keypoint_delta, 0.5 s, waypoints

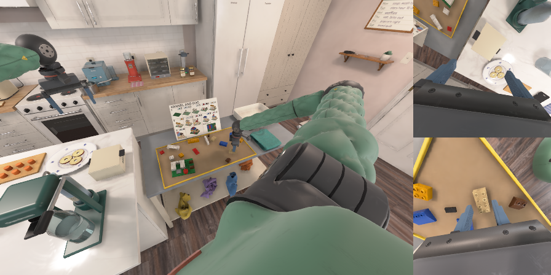R 213 785 715, 0 100 0, -18 0 -98, 43. L -564 314 534, 0 100 0, -71 0 -70, 110. Camera 848, 0 69 73, 100 0 0

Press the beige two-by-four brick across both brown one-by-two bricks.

R497539501501500499501500499 L500501501500499500500499500
